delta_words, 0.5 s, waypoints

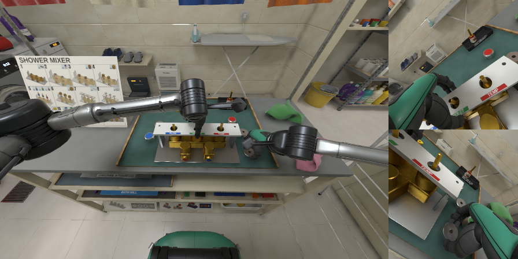R 214 423 274, 0 100 0, -1 0 100, 32, tips 15 22 124, 24 70 126, 6 69 125, -9 40 62, -20 39 56. L 11 344 324, -2 100 1, 0 1 -100, 53, tips 15 -11 124, 24 -79 125, 6 -79 126, -10 -43 56, -22 -42 51. Base. Head 1 39. Camera 450, 0 74 68, 100 0 0

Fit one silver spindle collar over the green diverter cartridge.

R right 0 close 15t502522495i498487497m500490497r499500496l500501496 L down 7 near 1 open 5t500503500i500497500m500497500r500500500l501501501 B500500500
